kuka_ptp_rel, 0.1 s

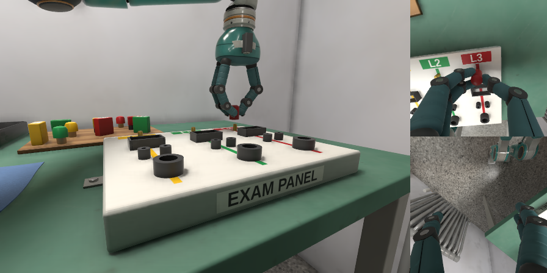R joints 46 125 11 131 -50 87 142, 334 -286 155, 0 0 -100, 0 100 0, 126, tips 0 -75 146, 12 74 147, -12 74 147. L joints 123 45 -71 79 -85 98 3, 579 59 75, 0 0 -100, 52 -85 0, 7, tips 0 12 144, 12 -13 146, -12 -11 145. Torso joints 324. Base. Head 14 12. Camera 178 23 99, 95 24 -20, 25 -97 0

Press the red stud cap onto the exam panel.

R: PTP_REL {A1 -0.06, A2 0.06, A3 0.05, A4 0.00, A5 0.03, A6 -0.04, A7 0.00}
L: PTP_REL {A1 -0.07, A2 -0.21, A3 -0.06, A4 -0.20, A5 -0.11, A6 -0.12, A7 -0.03}
L: GRIP(0.0)
